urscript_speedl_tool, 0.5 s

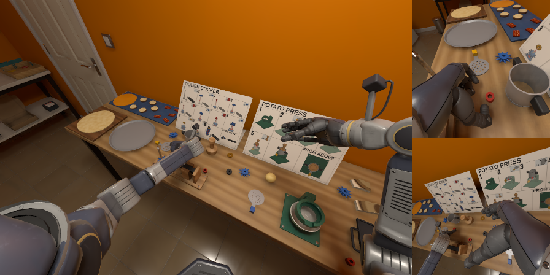R 236 321 333, -84 50 22, 44 38 81, 96, tips 15 -12 123, 21 106 124, 4 106 125, -13 107 122, -28 104 102. L -127 654 548, 14 88 45, 96 0 -28, 30, tips 16 -16 107, 16 -78 107, 6 -43 74, -10 -40 66, -22 -40 59. Base. Head 11 46. Camera 694, 0 72 70, 100 0 0

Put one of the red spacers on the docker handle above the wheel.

speedl(in_tool([0.000, 0.000, 0.000, 0.00, 0.00, 0.00]), a=5) # right
rq_move(0) # right
set_thumb([0.000, 0.000, 0.000]) # right
set_index([0.000, 0.000, 0.000]) # right
set_middle([0.000, 0.000, 0.000]) # right
set_ring([0.000, 0.000, 0.000]) # right
set_little([0.000, 0.000, 0.000]) # right
speedl(in_tool([0.002, -0.001, 0.034, 0.00, 0.00, 0.00]), a=5) # left
rq_move(193) # left
set_thumb([0.002, -0.010, -0.002]) # left
set_index([0.003, 0.011, 0.000]) # left
set_middle([0.000, 0.000, 0.000]) # left
set_ring([0.000, 0.000, 0.000]) # left
set_little([0.000, 0.000, 0.000]) # left
set_base([0.000, 0.000, 0.000])
set_head([0.00, 0.00])
